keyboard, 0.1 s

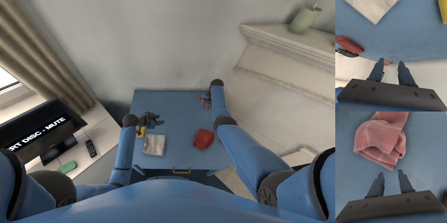R 305 765 569, 1 100 4, 90 1 -44, 39. L -49 685 396, 61 67 43, -57 0 82, 40. Base. Head 0 56. Camera 987, 0 83 56, 100 0 0

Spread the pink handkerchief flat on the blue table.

R> f4
